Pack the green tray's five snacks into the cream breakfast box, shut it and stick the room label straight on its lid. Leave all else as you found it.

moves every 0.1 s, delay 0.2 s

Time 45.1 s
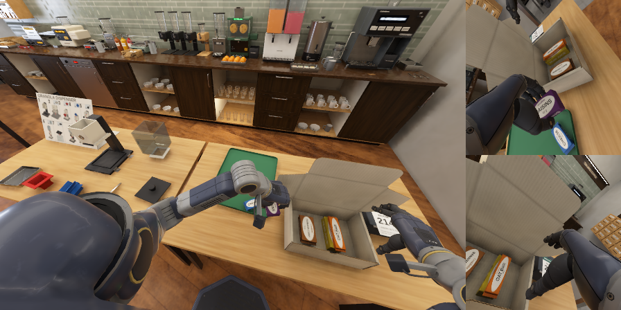C546 R607617291511594533530466589096t515488623i521606624m504606625r487607622l472604602e552634223 L541630315499598517400499500041t515483624i521427625m504427625r488427622l472431609e449618307

L551500487500511499500
L550501488500510499500
L547504489500510499500
L537514491500508499500
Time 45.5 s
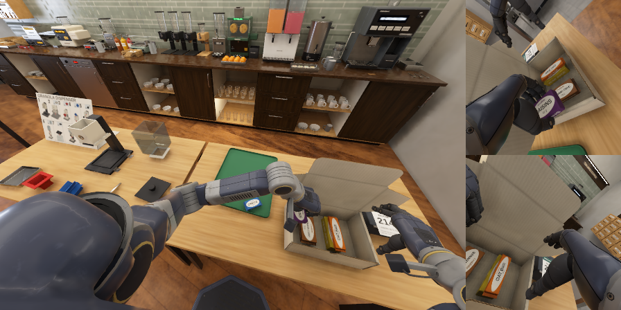C546 R607617291511594533530466589096t515488623i521606624m504606625r487607622l472604602e552634223 L561630310502598517401499514041t515483624i521427625m504427625r488427622l472431609e462612314

L521530495500504499500
L507542498500502499500e496512490
L500548500e490515488
L498542501e491514488
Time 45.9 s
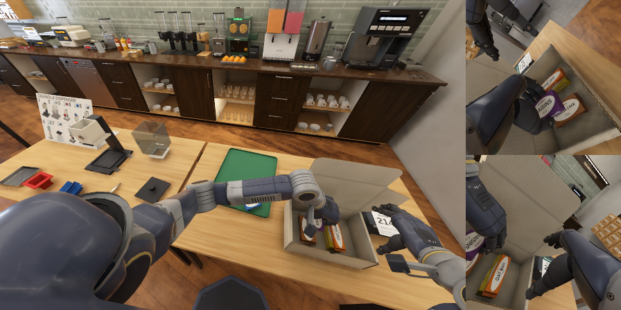C546 R606617291511594533530466589096t515488623i521606624m504606625r487607622l472604602e551634223 L575640306503599517403499524041t515483624i521427625m504427625r488427622l472431609e474609314

L498527500e494509492
L498513500
L499504500
hold
